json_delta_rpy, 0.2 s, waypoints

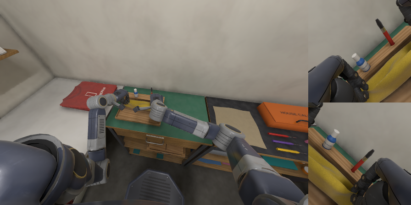R 529 97 79, 30 6 -95, 93 21 31, 0, tips 16 29 123, 22 42 122, 5 40 122, -10 43 56, -22 42 51. L 528 276 79, 30 -7 -95, -93 21 -31, 0, tips 17 -30 123, 23 -43 123, 5 -39 121, -10 -43 56, -22 -42 51. Base. Camera 109 15 607, 63 12 -77, 18 -98 0

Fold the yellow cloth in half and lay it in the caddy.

{"right": {"position": {"x": -19.4, "y": -0.1, "z": -15.6}, "rotation": {"roll": 0.0, "pitch": 0.1, "yaw": -0.1}, "thumb": {"thumb_x": 2.0, "thumb_y": 27.1, "thumb_z": -10.5}, "index": {"index_x": -3.8, "index_y": -8.3, "index_z": -4.5}, "middle": {"middle_x": -0.7, "middle_y": -7.5, "middle_z": -4.6}, "ring": {"ring_x": -0.5, "ring_y": -0.4, "ring_z": 0.3}, "little": {"little_x": 0.6, "little_y": -0.7, "little_z": 0.3}}, "left": {"position": {"x": -19.4, "y": -0.1, "z": -16.7}, "rotation": {"roll": 0.0, "pitch": 0.2, "yaw": 0.0}, "thumb": {"thumb_x": 1.8, "thumb_y": -27.6, "thumb_z": -11.0}, "index": {"index_x": -4.9, "index_y": 10.0, "index_z": -5.1}, "middle": {"middle_x": -1.1, "middle_y": 5.9, "middle_z": -4.3}, "ring": {"ring_x": -0.2, "ring_y": 0.3, "ring_z": 0.1}, "little": {"little_x": 0.5, "little_y": 0.4, "little_z": 0.6}}, "base": {"forward": 0.1, "left": 0.0, "turn_left": 0.0}}
